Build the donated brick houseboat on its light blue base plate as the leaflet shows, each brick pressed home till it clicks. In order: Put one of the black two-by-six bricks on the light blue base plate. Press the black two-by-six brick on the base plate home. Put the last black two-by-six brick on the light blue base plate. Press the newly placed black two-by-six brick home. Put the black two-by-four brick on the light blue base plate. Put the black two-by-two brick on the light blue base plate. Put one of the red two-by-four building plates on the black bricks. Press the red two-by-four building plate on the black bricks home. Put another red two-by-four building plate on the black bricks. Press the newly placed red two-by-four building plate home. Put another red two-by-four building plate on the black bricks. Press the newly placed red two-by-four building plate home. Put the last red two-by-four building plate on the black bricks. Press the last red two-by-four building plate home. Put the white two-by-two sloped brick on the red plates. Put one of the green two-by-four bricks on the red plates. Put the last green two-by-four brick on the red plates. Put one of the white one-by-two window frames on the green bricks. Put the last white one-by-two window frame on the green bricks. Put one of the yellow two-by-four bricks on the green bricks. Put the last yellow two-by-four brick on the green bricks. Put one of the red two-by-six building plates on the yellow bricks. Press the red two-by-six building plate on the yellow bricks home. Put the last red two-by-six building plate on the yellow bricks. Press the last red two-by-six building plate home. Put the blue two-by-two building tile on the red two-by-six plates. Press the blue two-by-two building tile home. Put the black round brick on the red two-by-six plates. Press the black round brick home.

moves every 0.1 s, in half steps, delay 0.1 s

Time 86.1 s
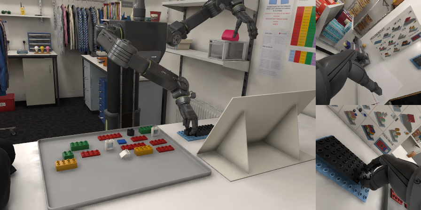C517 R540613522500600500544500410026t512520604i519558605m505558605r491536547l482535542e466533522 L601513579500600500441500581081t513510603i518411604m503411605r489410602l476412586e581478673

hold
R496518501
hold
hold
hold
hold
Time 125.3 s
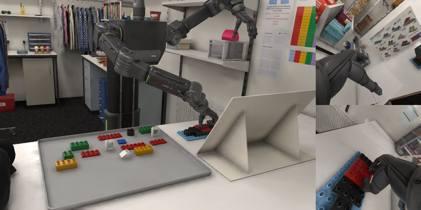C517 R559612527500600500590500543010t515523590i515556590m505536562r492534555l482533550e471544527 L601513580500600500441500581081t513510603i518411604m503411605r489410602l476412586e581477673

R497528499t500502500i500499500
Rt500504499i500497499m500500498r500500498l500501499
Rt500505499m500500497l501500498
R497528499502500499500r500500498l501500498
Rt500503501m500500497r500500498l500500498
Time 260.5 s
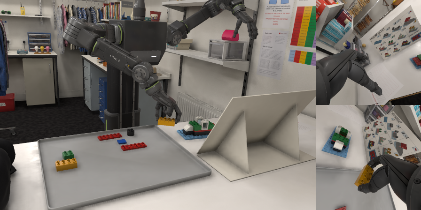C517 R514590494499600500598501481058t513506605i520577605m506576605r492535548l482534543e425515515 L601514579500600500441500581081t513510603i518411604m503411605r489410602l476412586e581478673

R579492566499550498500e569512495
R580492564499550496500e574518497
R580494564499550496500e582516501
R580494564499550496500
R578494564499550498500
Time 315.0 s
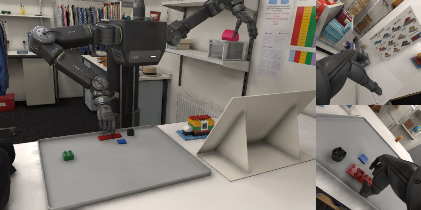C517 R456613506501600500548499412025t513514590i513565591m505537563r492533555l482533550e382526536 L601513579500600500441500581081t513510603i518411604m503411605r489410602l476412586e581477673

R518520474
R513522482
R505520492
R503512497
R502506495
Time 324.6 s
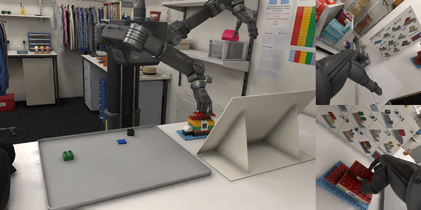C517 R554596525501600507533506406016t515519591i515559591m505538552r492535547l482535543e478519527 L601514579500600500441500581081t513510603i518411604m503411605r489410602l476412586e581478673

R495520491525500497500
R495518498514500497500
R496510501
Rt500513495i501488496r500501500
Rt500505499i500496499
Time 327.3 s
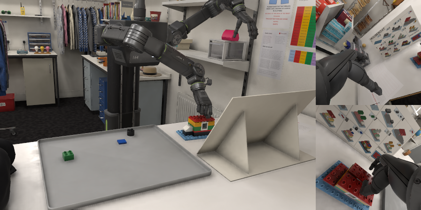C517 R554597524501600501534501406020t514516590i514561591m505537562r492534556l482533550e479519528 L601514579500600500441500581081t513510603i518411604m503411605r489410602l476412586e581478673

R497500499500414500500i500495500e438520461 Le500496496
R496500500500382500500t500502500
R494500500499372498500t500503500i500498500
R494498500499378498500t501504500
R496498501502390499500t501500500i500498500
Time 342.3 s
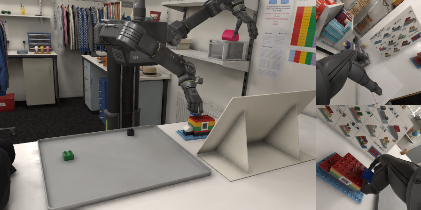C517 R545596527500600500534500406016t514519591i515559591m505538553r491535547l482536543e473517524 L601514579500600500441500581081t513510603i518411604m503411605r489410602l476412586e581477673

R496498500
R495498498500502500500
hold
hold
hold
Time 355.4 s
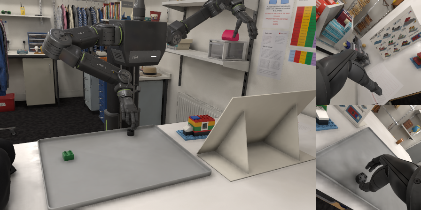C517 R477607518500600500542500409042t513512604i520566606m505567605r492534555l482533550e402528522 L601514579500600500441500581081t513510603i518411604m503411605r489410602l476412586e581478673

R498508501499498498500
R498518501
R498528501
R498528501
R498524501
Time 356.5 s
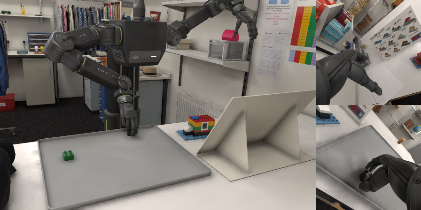C517 R477614517501600500543500410042t513512604i520566606m505567605r492534555l482533550e403531522 L601514579500600500441500581081t513510603i518411604m503411605r489410602l476412586e581478673

Ri500494500m500495500
Rt500504500i500494500m500495500
Rt500504500i500494500m500495500
Ri500494500m500495500
Rt500501500i500494500
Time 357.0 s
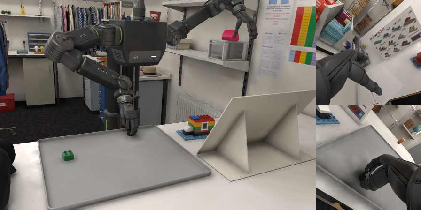C517 R477613517501600500543500410029t513517604i520558606m505560606r492534555l482533550e403531522 L601514579500600500441500581081t513510603i518411604m503411605r489410602l476412586e581478673

Ri500498499m500499499
Rt501513498i499494498m500494498r500500499l500500499
Rt502524493i498490496m500490496r500500497l501500498
hold
Ri498489497m500489496l501500498
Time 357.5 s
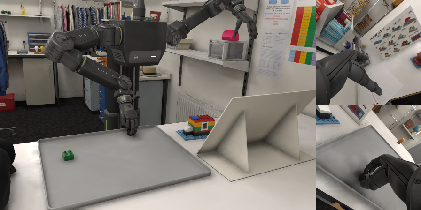C517 R477613517501600500543500410025t513519604i520555605m505557605r492534554l482533549e403531522 L601514579500600500441500581081t513510603i518411604m503411605r489410602l476412586e581478673

Rt501521494r500500498l500500498
Rr500500498
Rr500500498l500500498
hold
Rr500500498l501501498
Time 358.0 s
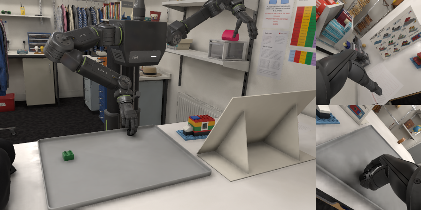C517 R477613517501600500543500410024t513519604i520555605m505557605r492534550l482533545e403531522 L601514579500600500441500581081t513510603i518411604m503411605r489410602l476412586e581478673

R499486503
R500468500
R504440499r500501498l500501499
R511418496
R532400490498502501500
R557396487t502524492i499488496m499488495r499501499l499501499
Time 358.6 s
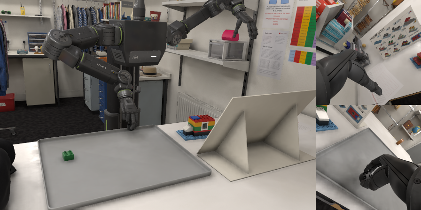C517 R478605517501600500543500410024t513519604i520555605m505557605r492534548l482534543e401528523 L601514579500600500441500581081t513510603i518411604m503411605r489410602l476412586e581478673

R587410486500504500500t503527491i498486496m499486495
R610432490500504500500t503528490i498486495r500501499e608468459
R626460495500504500500t502525492i498488496m500488495e638464458 Le500498496
R637478499500504500500t503527491i498487496m501487495r500501500e663452468
R638488507500504500500t503529489i498486495m500486494e669450483
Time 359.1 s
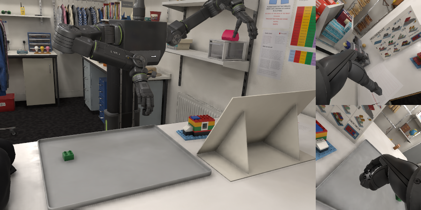C517 R496589514500600500541500409024t513519604i520554605m504557605r492536547l481535542e416520516 L601514579500600500441500581081t513510603i518411604m503411605r489410602l476412586e581478673

R638492514500504500500t503530489e664450497
R634492526499504498500e657462513
R632492533499504498500t503529489e656468528
R629494545499504498500e650480539
R627494552499504498500e644476552
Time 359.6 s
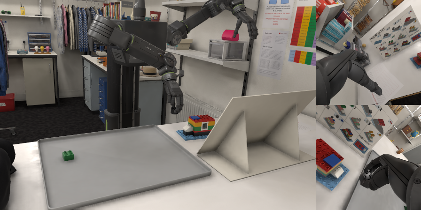C517 R525587518500600500538500407023t513520604i520554605m504557605r491536547l481535542e451511516 L601514579500600500441500581081t513510603i518411604m503411605r489410602l476412586e581478673

R620498557499504498500e631490557
R611502554499504498500e616508558
R592512546499504498500e592526551
R571524535
R542532520499502498500
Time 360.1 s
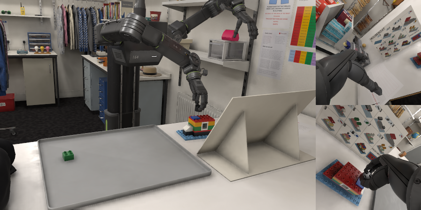C517 R551587529499600500535500406023t513520604i520554605m504557605r491536547l481535542e478510528 L602514579500600500441500581081t513510603i518411604m503411605r489410602l476412586e581478673

R519532510
R503522503
Rt501521493i498489496m501489496
Rt501521494
hold
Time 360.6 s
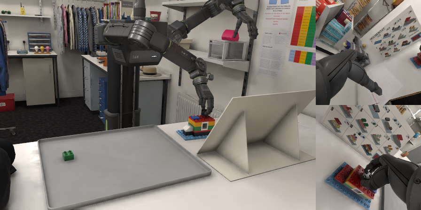C517 R557593531500600500534500406024t513520604i520554605m504557605r491536547l481535542e484515531 L601514579500600500441500581081t513510603i518411604m503411605r489410602l476412586e581477673

Rm500490497
hold
hold
hold
hold
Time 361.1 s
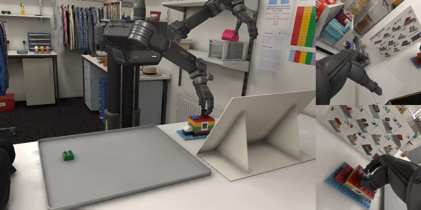C517 R557593531500600500534500406024t513519604i520554605m505557606r491536547l481535542e484515531 L601514579500600500441500581081t513510603i518411604m503411605r489410602l476412586e581477673

R496498500
R495498498
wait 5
Ri499490497m500490496
hold
hold
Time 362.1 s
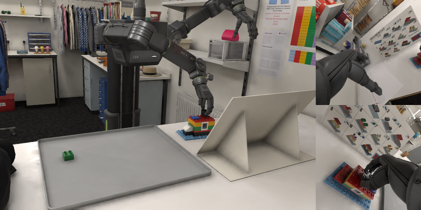C517 R557593531500600500534500406024t513519604i520554605m504557606r491536547l481535542e483515531 L601514579500600500441500581081t513510603i518411604m503411605r489410602l476412586e581477673

R500502500500502500500
R504506499
R504510499
R500512500
R497514499
R496516500
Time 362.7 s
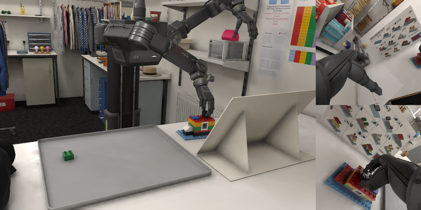C517 R558594531500600500533500406024t513519604i521554605m505557606r491536547l481535542e484516532 L601514579500600500441500581081t513510603i518411604m503411605r489410602l476412586e581477673

R496520500t502524493i498490497m500489496
R496524500t502527491i497488496m500488496
R496524500t503529490i497487496m500487496
Rt503530489i498486495m500486495
Ri498486495
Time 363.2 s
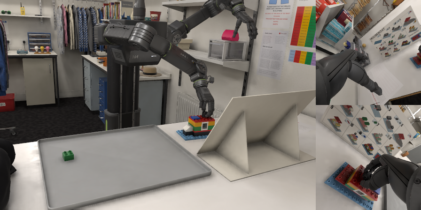C517 R558596531500600499533499406024t513518604i520553605m504556604r491536547l481535542e485518532 L601513580500600500441500581081t513510603i518411604m503411605r489410602l476412586e581477673

hold
hold
hold
R493504498
R493490498e500488500
R493488498
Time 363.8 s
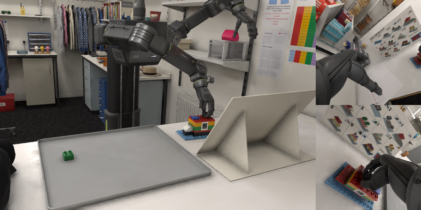C517 R558596531500600499533499406024t513518604i520553605m505556604r491536547l481535542e485518532 L601514579500600500441500581081t513510603i518411604m503411605r489410602l476412586e581477673

hold
R496492501t502522494i498490497m500489496
Rt502521494
hold
hold
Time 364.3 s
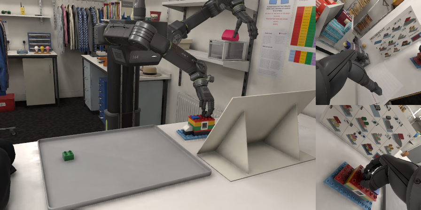C517 R557594531500600500533500406024t513518604i520553605m504557605r491536547l481535542e484516532 L601514579500600500441500581081t513510603i518411604m503411605r489410602l476412586e581478673

hold
hold
hold
hold
hold
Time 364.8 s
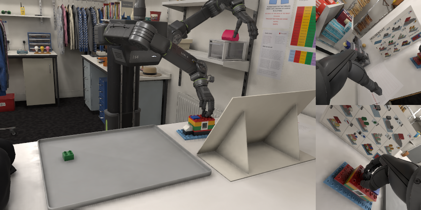C517 R558595531500600500533500406024t513518604i520553605m504557605r491536547l481535542e484516532 L601514579500600500441500581081t513510603i518411604m503411605r489410602l476412586e581477673

hold
hold
R497500497502496499500
R496504495502494499500
R493508494502494499500
R495512498500496500500
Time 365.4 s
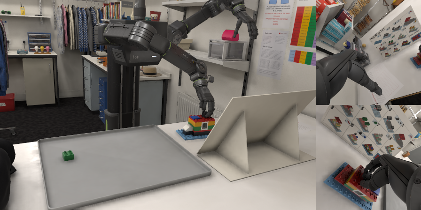C517 R558595530500600501535500406024t513518604i520554605m504556605r491536547l481535542e484516532 L601514579500600500441500581081t513510603i518411604m503411605r489410602l476412586e581477673

R496514500
R496516500t501523493i498489496m500489495
Rt501525492i498487495m500487494
Rt502528491i497486495m500486494
Rt502530490m500486494
hold
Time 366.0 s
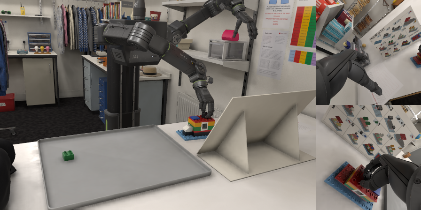C517 R557596530500600500536500407023t513518604i520553605m504556604r491536547l481535542e484517531 L601514579500600500441500581081t513510603i518411604m503411605r489410602l476412586e581477673

hold
R496506500
R496500500t501523493i499489496m500489496
Rt500508499i500496499m500496499
R496500501t500499500i500501500m500501500
Rt500499500i499502500m500501500
R496500501t500499500i499502500m500502500
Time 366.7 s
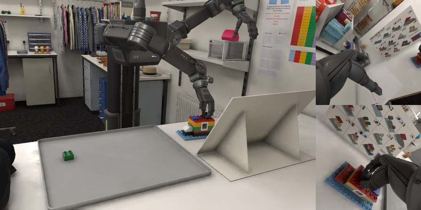C517 R558596530500600501536501407026t513517605i520554605m504557605r491536547l481535542e483517531 L601514579500600500441500581081t513510603i518411604m503411605r489410602l476412586e581477673

Rt500499500i499502500m500502500
Rt500496500i500507500m500506500r500499501l500500501
Rt500494499i500511500m501508500l501498502
Rt500496500r500498505l500499503
Rt500499500i500505500r500499504l500499504
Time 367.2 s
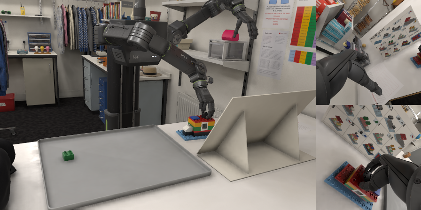C517 R557596530500600501536500407037t513513604i520562605m504563605r492535548l481535543e483517531 L601514579500600500441500581081t513510603i518411604m503411605r489410602l476412586e581477673

Rl500499502
R496488501r500500502l501500501
R496476501l501499503
R496462500r500500502
R496456500r500500502
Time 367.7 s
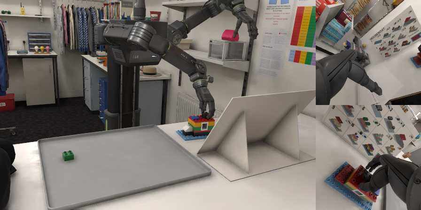C517 R557595530500600500536500407043t513511604i520567605m505566605r492534553l482533547e483516531 L601514579500600500441500581081t513510603i518411604m503411605r489410602l476412586e581477673

R496460500l500500501
R498466501r500500502e499476503
Re501484504
R496490501
hold
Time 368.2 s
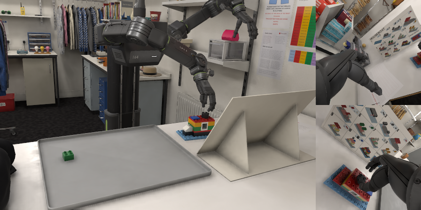C517 R557587530500600500536500407043t513511604i520567605m505566605r492534555l482533550e482511531 L601514579500600500441500581081t513510603i518411604m503411605r489410602l476412586e581478673

hold
hold
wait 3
R496502506500504500500
R495506508500506500500
hold
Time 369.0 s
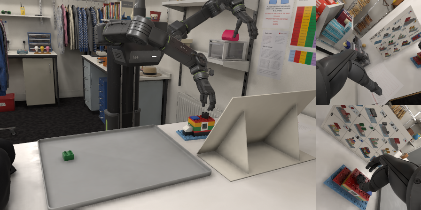C517 R557587530500600501535500406043t513511604i520567605m505566605r492534556l482533550e482511531 L601514579500600500441500581081t513510603i518411604m503411605r489410602l476412586e581478673

hold
hold
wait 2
R496478501
R495456504t500497500i500503500m500504500
R491432516499502498500t500492500i500509500m500509500e497446508
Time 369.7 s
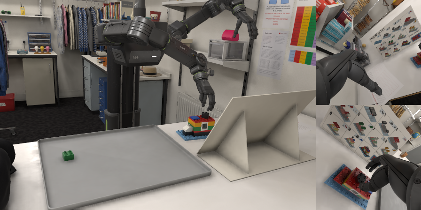C517 R557586531500600500534500406043t513511604i520567605m505566605r492534556l482533550e483511531 L601514579500600500441500581081t513510603i518411604m503411605r489410602l476412586e581478673

R484422530t500487500i500514500m500514500e498426516
R478426543498502501500t500484500i500516500m500516501e502414527
R475438548498502501500t500485499i500514499m500515500e502426527
R478462543e503454520
R482484532e502478512
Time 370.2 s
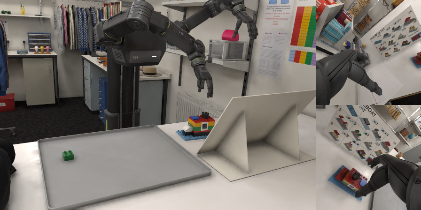C517 R554572538501600499533499405081t513492604i520588605m505588605r492534556l482533550e481497534 L601514579500600500441500581081t513510603i518411604m503411605r489410602l476412586e581478673

hold
R494500507
hold
hold
hold
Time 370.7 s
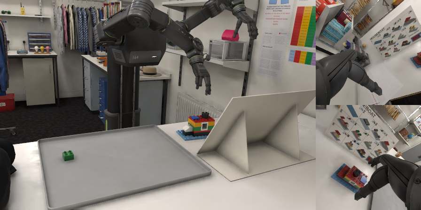C517 R553571541500600499532499405081t513490603i520589604m505590605r492534556l482533550e482494535 L601514579500600500441500581081t513510603i518411604m503411605r489410602l476412586e581478673

hold
hold
R499504492t500510501i500495501m500494500
R503512480t500515501i500489501m500488500
R510534464t500515501i500487501m500487500
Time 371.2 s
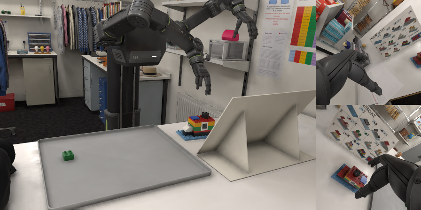C517 R553571540500600499532499405079t513495604i520586605m505586605r492534556l482533550e482494535 L601514579500600500441500581081t513510603i518411604m503411605r489410602l476412586e581478673

R513556455t500512500i500488500m500488500
R512570453502500499500t500513500i500489500m500488500
R510570460t500513500i500489500m500488500e515552494
R506560472t500512500i500489500m500488500e515542499
R501544487500500500500t500503500i500489500m500489500
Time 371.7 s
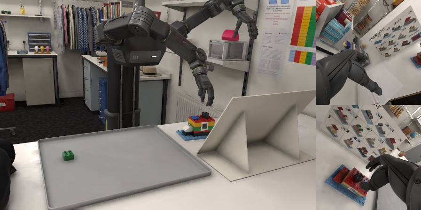C517 R556584531500600501532501405037t513516605i520566606m505566605r492534556l482533550e483503533 L601514579500600500441500581081t513510603i518411604m503411605r489410602l476412586e581478673

R499526496t500503500i500494500m500495500
Rt499500500
Rt500508498i500497499m500497499r500500499
Rt500501500i500497500m500498500r500499500
Rt500504500i500495500m500496500
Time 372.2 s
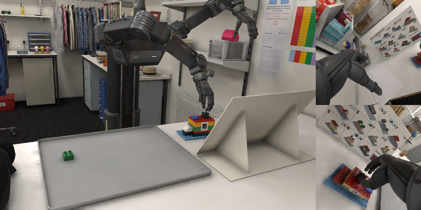C517 R556588530500600501532501405022t513523604i520557605m505558605r492534555l482533550e485506534 L601514579500600500441500581081t513510603i518411604m503411605r489410602l476412586e581478673

Ri500496500m500496500
Rt500504500i500495500m500496500
Rt500504500i500495500m500496500r500501500
Rt500504500i500495500m500496500
Rt500504500i500494500m500496500
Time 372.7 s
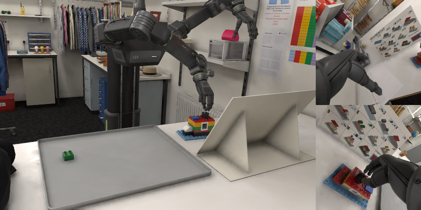C517 R556588530500600501532501405012t513527604i520550606m505552605r492534556l482533550e485507534 L601514579500600500441500581081t513510603i518411604m503411605r489410602l476412586e581478673

Rt500504500i500495500m500496500
Rt500504500i500494500m500496500
Rt500504500m500496500
Rt500504500m500496500
Rt500504500m500495500
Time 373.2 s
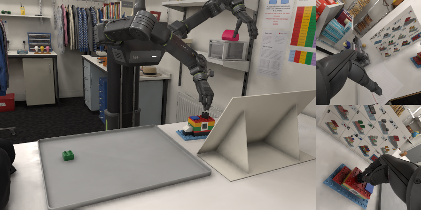C517 R556588530500600501532501405000t513533604i520543606m505546605r492534556l482533550e485506534 L601514579500600500441500581081t513510603i518411604m503411605r489410602l476412586e581478673

Rt500504499i499497499m500498499
Rt501515494i498492497m500494497r500500498l501500499
Rt503524488i496487494m499490494l501500498
Rt502516493i498491496m500493496r500500497
Rt501506498i498497499m499498499l501500498
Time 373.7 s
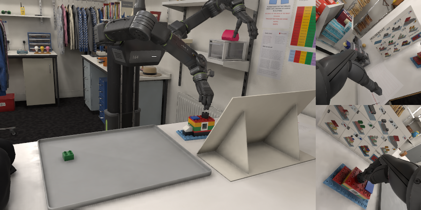C517 R556588530500600501532501405000t513538603i521539605m506541604r492534554l482533548e485506534 L601514579500600500441500581081t513510603i518411604m503411605r489410602l476412586e581478673

Rt499500500i498501500m498501501r500500498l500500498
Rt500500499r500500498l500500498
Rt500502499r500500498l500501499
Rr500501499
Rt501503499
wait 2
R496506500m500499499
R497512499
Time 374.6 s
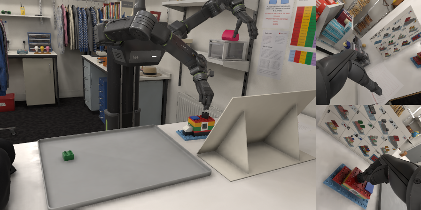C517 R556588530500600501532501405000t512535604i520540605m505542605r492535551l482534546e485506534 L601514579500600500441500581081t513510603i518411604m503411605r489410602l476412586e581478673

R497518499
R497516499e500524496
R496516500e497528493
R496516500e497530493
R496520501t501503499i501501500
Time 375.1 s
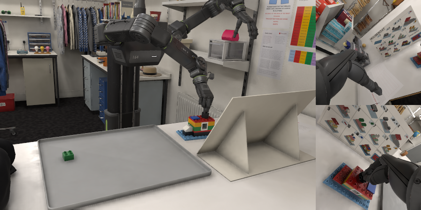C517 R557591530500600501532501405000t512535604i520540605m505542604r492535551l482534546e485510533 L601514579500600500441500581081t513510603i518411604m503411605r489410602l476412586e581478673

R496526501t502513495i499496498m500495498
R498524501t504522489i497492496m499490495r500500499
R496520501500500500500t504522488i496489494r500501498l500501499
Rt503517492i497492496m499495498
Rt502513495i498493497m499498500l500500499
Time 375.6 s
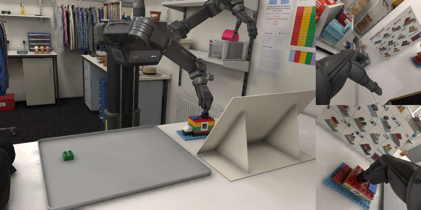C517 R556593530500600500532500405000t513538603i519538604m506538602r492535550l482534546e485512532 L601513579500600500441500581081t513510603i518411604m503411605r489410602l476412586e581478673

Rt502514495
Rt502508498i499496498m500500501
Rt501504499i499498499m500502502r500499501l500499501
Rr500499502l500499502
Ri499497499
R496516501r500500502
